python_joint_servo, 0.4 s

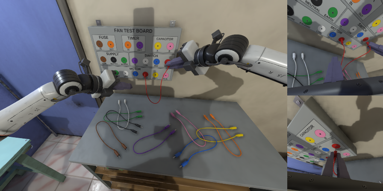R joints 93 50 -82 103 -116 46 89, 652 -131 285, 76 42 -50, -7 -71 -71, 10. L joints 57 45 -52 114 -124 54 75, 580 72 205, 65 -57 -50, -7 -70 71, 0. Torso joints 305. Base. Head 0 40. Camera 155 0 504, 77 0 -64, 0 -100 0
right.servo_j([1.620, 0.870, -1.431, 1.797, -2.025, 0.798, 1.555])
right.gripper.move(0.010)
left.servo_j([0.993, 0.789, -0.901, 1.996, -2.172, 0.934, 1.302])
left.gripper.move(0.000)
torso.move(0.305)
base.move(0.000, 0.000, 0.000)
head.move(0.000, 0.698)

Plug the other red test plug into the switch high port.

right.servo_j([1.617, 0.845, -1.430, 1.732, -1.996, 0.777, 1.493])
right.gripper.move(0.000)
